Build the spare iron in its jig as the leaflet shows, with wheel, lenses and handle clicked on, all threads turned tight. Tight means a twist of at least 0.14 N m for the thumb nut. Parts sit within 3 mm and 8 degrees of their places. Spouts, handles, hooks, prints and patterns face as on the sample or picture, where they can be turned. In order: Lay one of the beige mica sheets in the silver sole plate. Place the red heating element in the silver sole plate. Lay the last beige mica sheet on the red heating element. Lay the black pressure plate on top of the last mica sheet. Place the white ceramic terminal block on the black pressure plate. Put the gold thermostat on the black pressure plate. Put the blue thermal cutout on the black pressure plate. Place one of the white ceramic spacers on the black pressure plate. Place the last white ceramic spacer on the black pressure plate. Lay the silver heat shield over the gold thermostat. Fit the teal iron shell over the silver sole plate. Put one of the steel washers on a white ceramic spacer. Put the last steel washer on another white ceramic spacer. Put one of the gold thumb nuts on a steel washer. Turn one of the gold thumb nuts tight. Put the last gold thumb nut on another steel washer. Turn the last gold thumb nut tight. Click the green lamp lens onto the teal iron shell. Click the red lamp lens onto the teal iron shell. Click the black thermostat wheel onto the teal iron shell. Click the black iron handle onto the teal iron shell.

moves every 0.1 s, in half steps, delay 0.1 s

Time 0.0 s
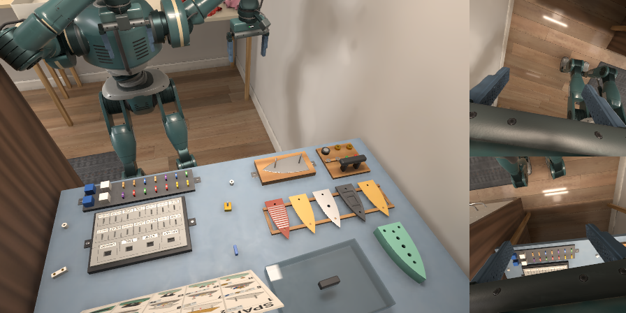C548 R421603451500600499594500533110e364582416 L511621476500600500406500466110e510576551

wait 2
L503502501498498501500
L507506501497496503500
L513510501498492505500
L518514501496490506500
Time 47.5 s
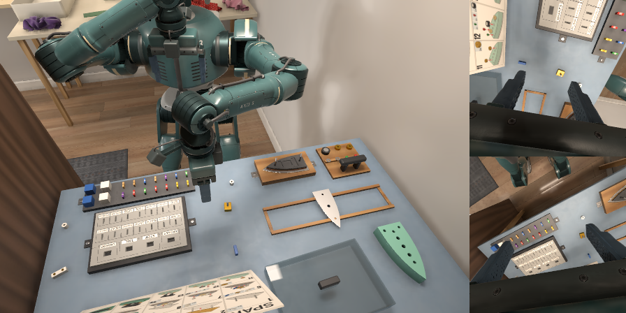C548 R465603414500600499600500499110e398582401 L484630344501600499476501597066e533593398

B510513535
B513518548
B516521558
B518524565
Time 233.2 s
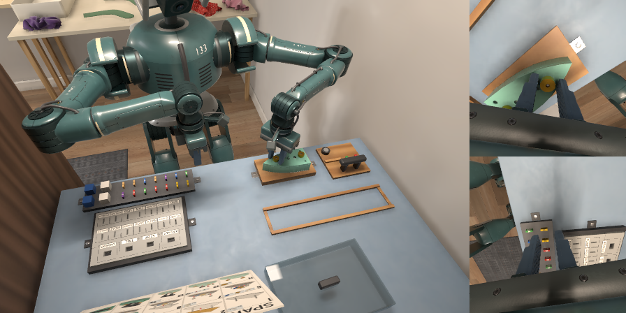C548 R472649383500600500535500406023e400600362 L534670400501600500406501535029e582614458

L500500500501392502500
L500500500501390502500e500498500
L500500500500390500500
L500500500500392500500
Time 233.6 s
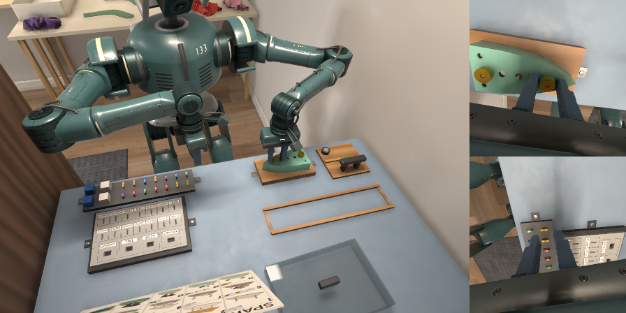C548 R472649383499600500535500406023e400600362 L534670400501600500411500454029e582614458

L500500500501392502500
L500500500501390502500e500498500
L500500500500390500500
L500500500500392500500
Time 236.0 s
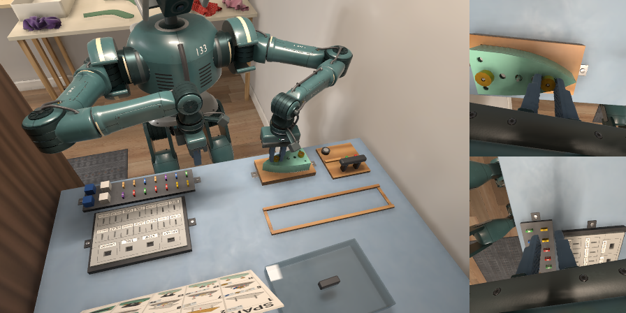C548 R472649383500600500535500406023e400600362 L534670400501600500402501521020e582614458

L500500500500610500500e499494498
L500500500500610500500
L500500500500608500500
L500500500500608500500
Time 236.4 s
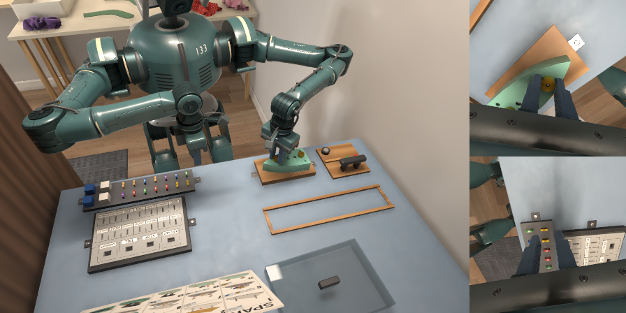C548 R472649383499600500535500406023e400600362 L534670400501600500442500581020e582613458

L500500500500610500500
L500500500500610500500e499496498
L498500501500610500500
L498500501498608501500
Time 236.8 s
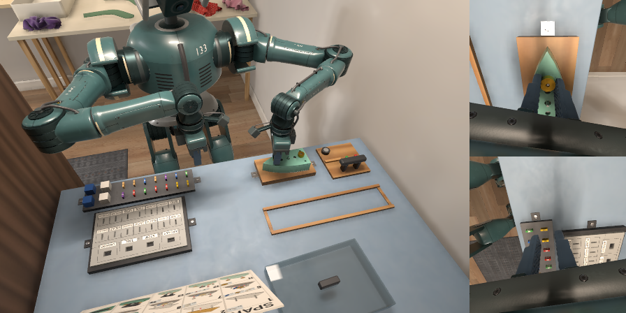C548 R472649383499600500535500406023e400601362 L534670400501600500531500595020e582613458

L498500501500608500500e499496498
L498498501500610500500
L498498501500610500500
L500498500500610500500
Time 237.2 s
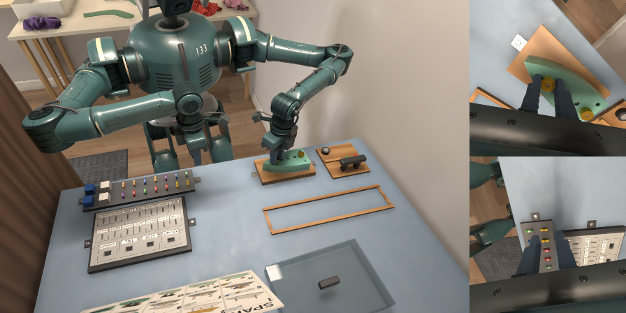C548 R472649383500600500535500406023e400600362 L534670400501600500587499550020e582613458

L500498500500610500500e500496500
L500498500500608500500
L500498500500600500500
L500498500500564500500
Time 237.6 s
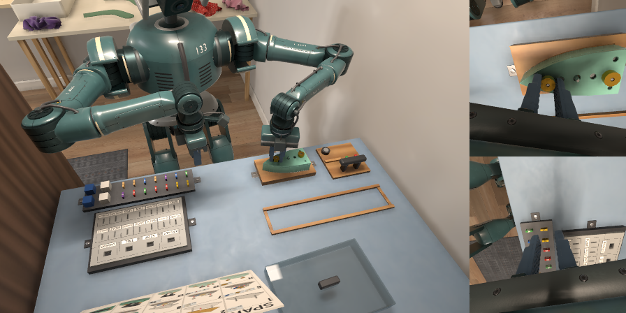C548 R472649383500600500535500406023e400600362 L534670400501600500593499462020e582613458

hold
hold
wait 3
L500496500
hold
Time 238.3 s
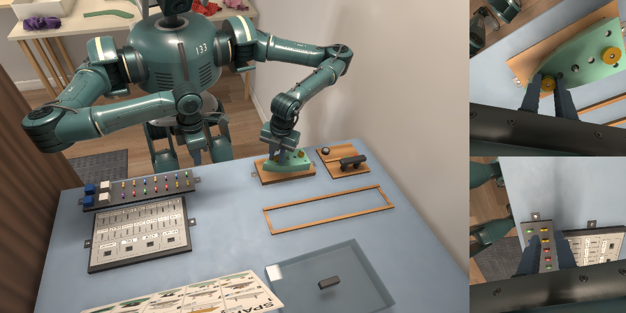C548 R472649383499600500535500406023e400600362 L534670400501600500588500453020e582613458

hold
L500496500500500500510
L500496500500500500509
hold
hold
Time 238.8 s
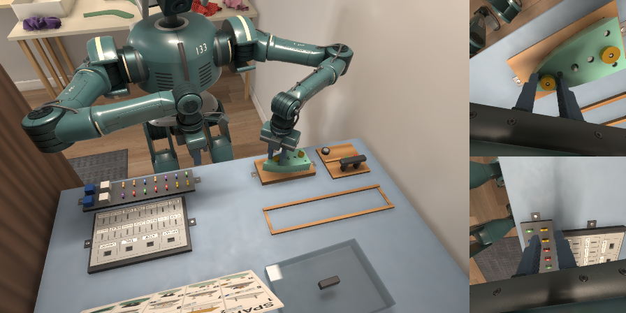C548 R472649383500600500535500406023e400600362 L534670400500600500589500453029e582613458

L500502500500494500500
Re498500501 L500502500500458500500e500494500
L500500500500420500500
L500498500500402500500
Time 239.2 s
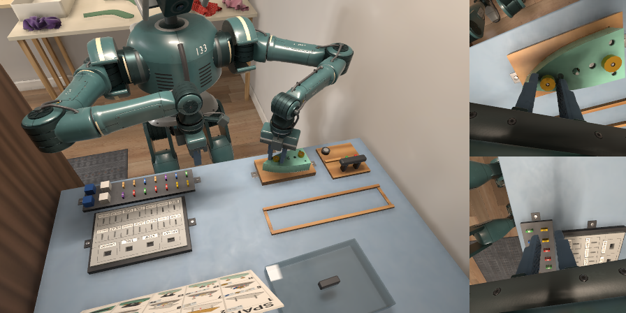C548 R472649383500600500535500406023e400600362 L534670400501600500600499493029e582612458

L498500501500400500500
L498502501500400500500
L500500500500400500500e499496498
Re499508498 L502500499500400500500
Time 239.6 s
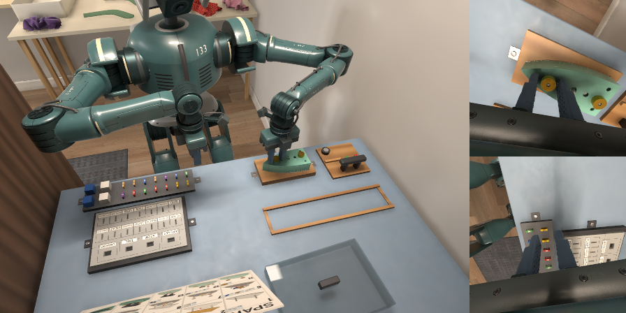C548 R472649383500600500535500406023e400600362 L534670400501600500583499556029e582612458

L500500500500400500500
L500500500500398500500
L500500500500398500500
L500500500500400500500
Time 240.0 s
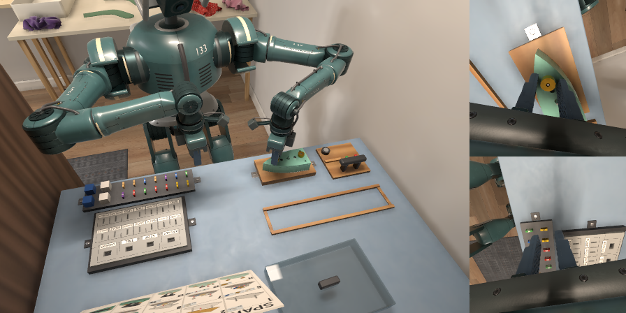C548 R472649383499600500535500406023e400601362 L534670400501600500519500598029e582613458

L500500500500400500500
L500500500500400500500e499498498
L500500500501400502500
L500500500501400502500
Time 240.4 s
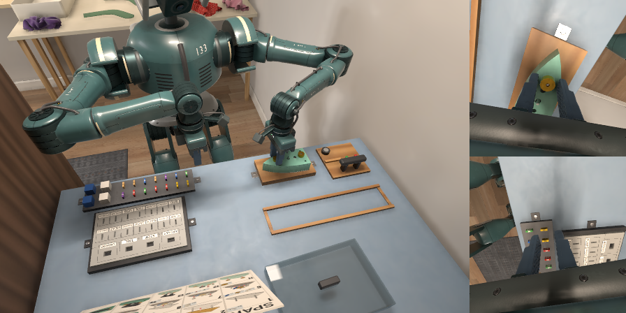C548 R472649383500600500535500406023e400601362 L534670400500600500438500579029e582613458

L501500502500400500500
L500500500500400500500e499496498
L500500500500406500500
L500500500500442500500
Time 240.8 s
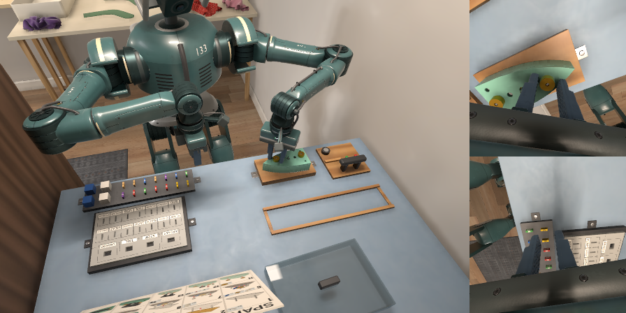C548 R472649383500600500535500406023e400601362 L534670400501600500403501525029e582613458

L500500500500480500500
hold
L500500500500500500492
hold
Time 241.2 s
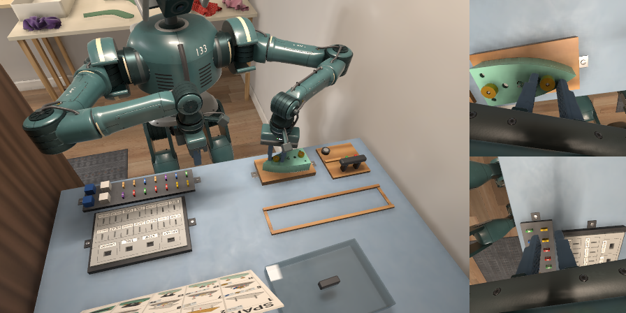C548 R472649383500600500535500406023e400601362 L534670400501600500401501516027e582613458

hold
L500500500500502500492
hold
L500500500500500500492
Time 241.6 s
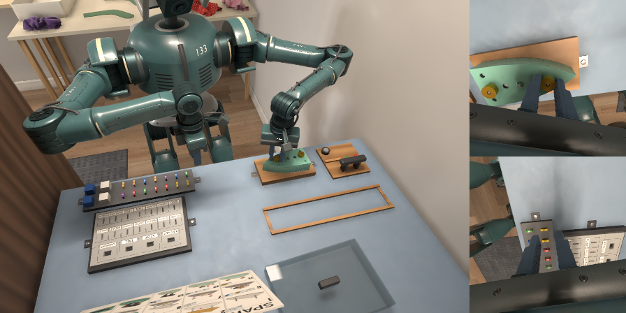C548 R472649383500600500535500406023e400601362 L534670400501600500401501517021e582613458

L500500500500506500500
L500500500500540500500
L500500500500576500500
L500500500500590500500
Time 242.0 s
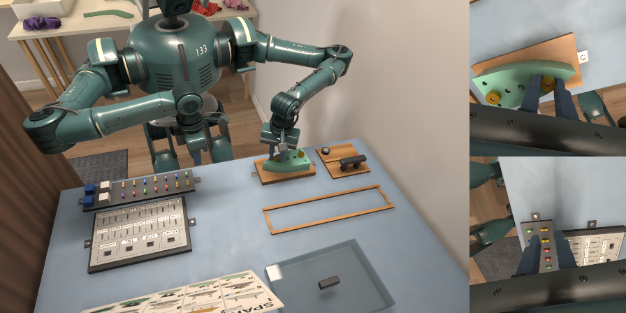C548 R472649383500600500535500406023e400601362 L534670400501600500411501545021e582614458

L500500500500592500500e499492498
L500500500500594500500
L500500500500594500500
L500500500500594500500
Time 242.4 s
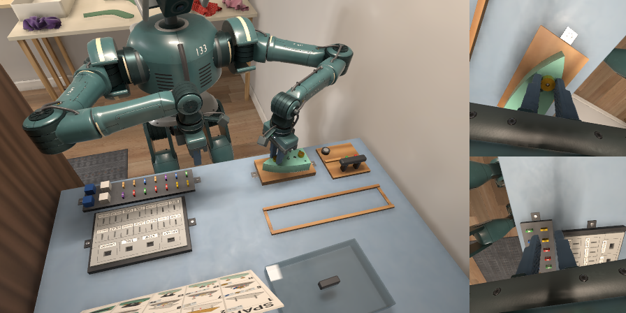C548 R472649383500600500535500406023e400601362 L534670400500600500470500595020e582613458

L500500500500594500500
L500500500500594500500
L500500500499588498500e499496498
L500500500499556498500
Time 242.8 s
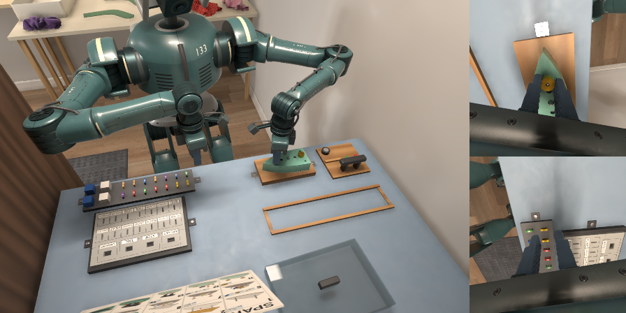C548 R472649383500600500535500406023e400601362 L534670400501600500534500594020e582613458

L500500500500522500500
hold
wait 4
L500502500
hold
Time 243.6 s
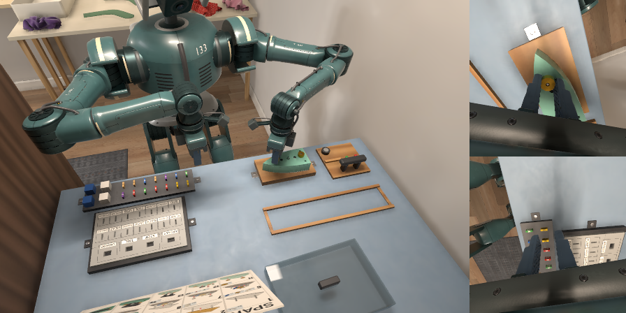C548 R472649383500600500535500406023e400601362 L534670400501600500538500593020e582613458

hold
L500502500500528500500
L500502500500550500500
L500502500500538500500
L500502500500516500500
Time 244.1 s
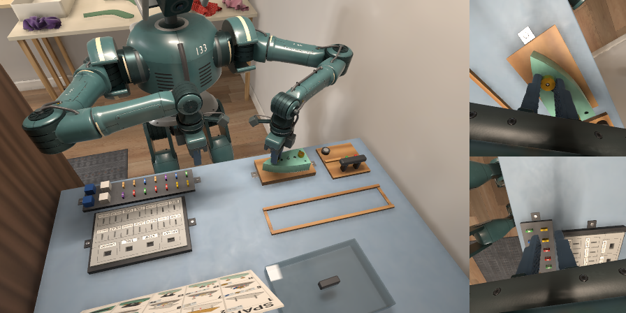C548 R472649383500600500535500406023e400601362 L534670400501600500558499582021e582613458

hold
hold
L500502500500502500510
L500502500500502500509
hold
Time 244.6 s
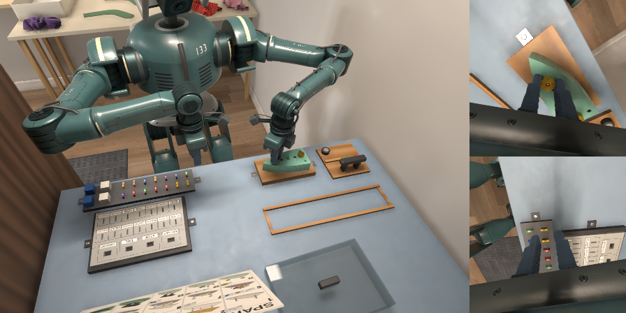C548 R472649383500600500535500406023e400601362 L534670400501600500559499581028e582613458

hold
L500488500498498501500
L500468500500496500500
L512460503500488500492
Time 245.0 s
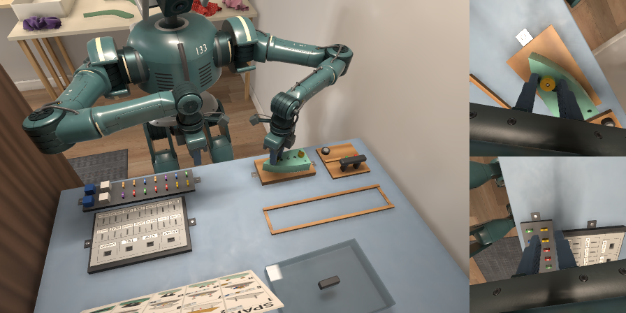C548 R472649383500600500535500406023e400601362 L534668400501600500559500581030e582612458

L536466506500474500500
L552480509500466500497
Re500502500 L560496512501464502500e510492546
L563506513500462500500
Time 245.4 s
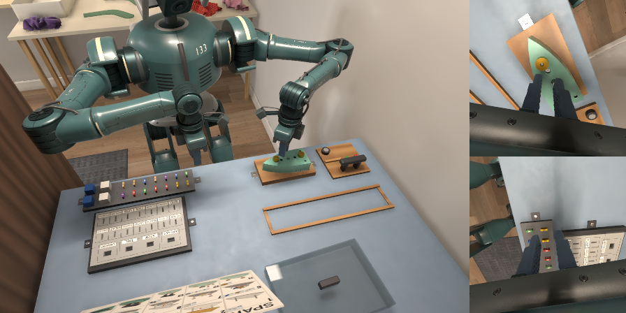C548 R472649383500600500535500406023e400601362 L542662402500600500541500591019e584610466

L564508511500462500500
L562512511502462499500
L562512511502462499500
L562512511500464500500
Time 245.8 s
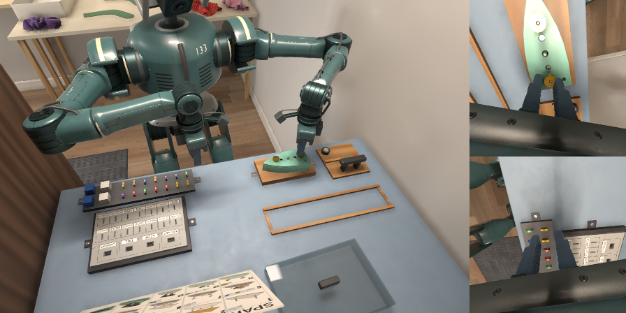C548 R472649383500600500535500406023e400601362 L556664405500600501513499599019e585611475

L562510511500464500500
L562512511500464500500
L562512511500462500500
L562510511502462499500
